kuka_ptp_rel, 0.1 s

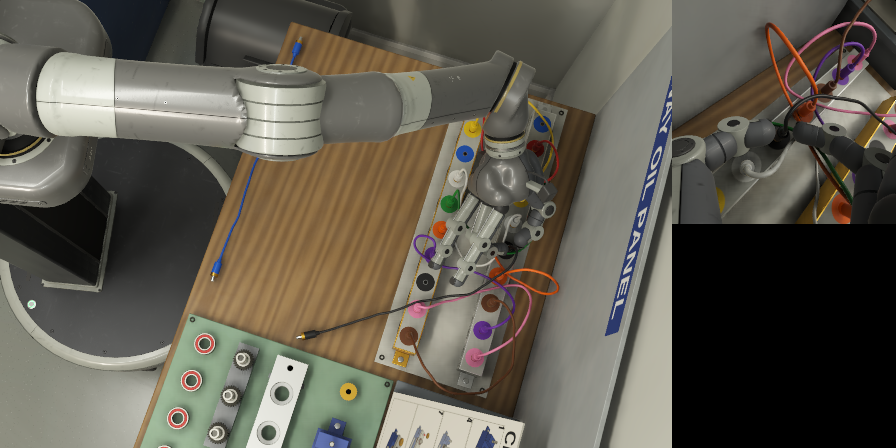R joints 6 77 33 63 115 -88 44, 798 -63 58, 22 -70 -67, -83 -50 24, 16, tips 0 -21 158, 30 123 159, 0 19 160, -30 123 158. Torso joints 870. Base. Camera 543 -364 1408, -2 23 -97, 99 10 0

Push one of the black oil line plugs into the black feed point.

GRIP(17.5)
